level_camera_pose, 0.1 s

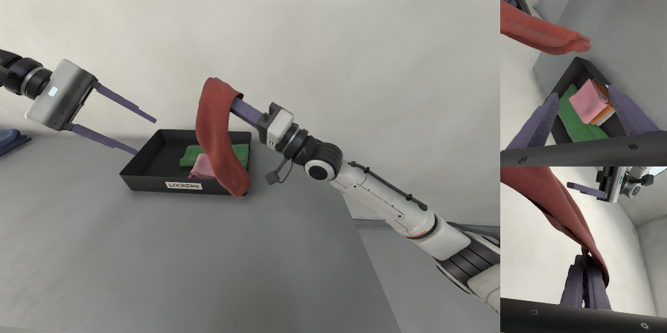R -66 135 371, -82 -33 47, -9 -74 -67, 4. L -271 225 358, 69 71 15, -47 59 -66, 80. Base. Head 6 43. Camera 514, 0 68 73, 100 0 0
R483534343418467547491426433004 L432556340569571515453559434080 B500500500 E500500

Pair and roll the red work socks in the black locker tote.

R483534342418466546502418443000 E501500
